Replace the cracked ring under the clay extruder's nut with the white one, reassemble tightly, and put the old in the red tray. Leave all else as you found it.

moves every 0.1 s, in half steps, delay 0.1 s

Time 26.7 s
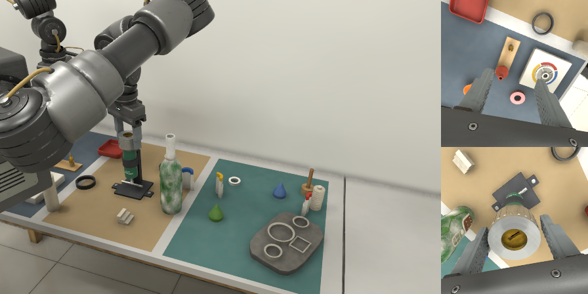C531 R440637475500600500430500571066e482536442 L386619500500600500485500401055e337519524

R500500500500612500500e508510500
R500500500502614500500
R500500500502616500500
R500500500500616500500
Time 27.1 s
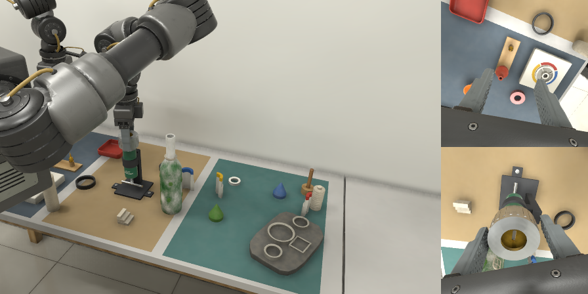C531 R440637475501600501513499599066e484540442 L386619500500600500485500401055e337519524

R500500500500614502500e506510499
R500500500500614502500
R500498500500614500500
R498500500500614500500
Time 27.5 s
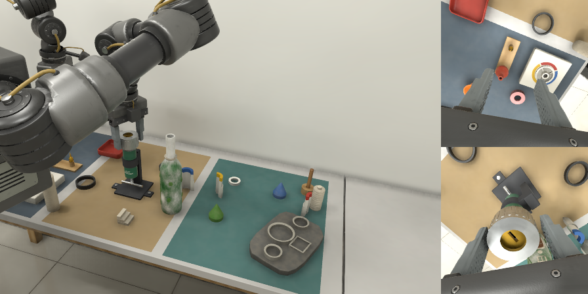C531 R440637475500600500580500560066e485543442 L386619500500600500485500401055e337519524

R498500500500606500500
R500500500500570500500
R502500500500530500500e500498500
hold
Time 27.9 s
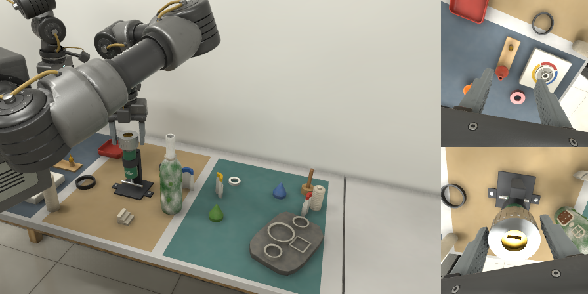C531 R440637475500600500600500503066e486545442 L386619500500600500485500401055e337519524

hold
hold
R500500500500498500460
R500500500500498500460
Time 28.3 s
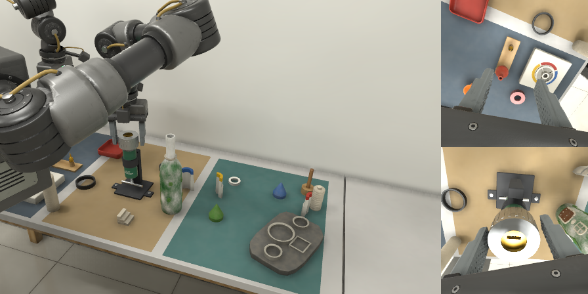C531 R440637475500600500600500502066e486545442 L386619500500600500485500401055e337519524

R500500500500500500460
R500500498500500500460
R502498498500500500490
R502498498500500500490
R500498498500476500490
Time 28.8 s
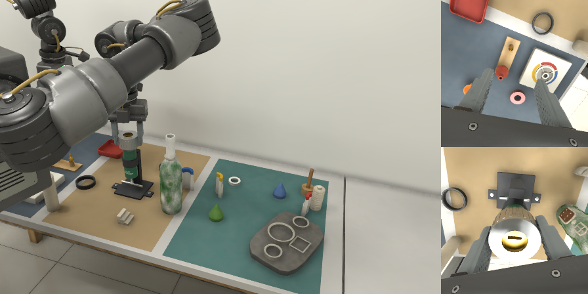C531 R439637475500600500600500503055e486545442 L386619500501600500485500401055e337519524

R500498498500434498500
R502498498500400498500
R502498498500386498500e492480498
R502498498500384498500
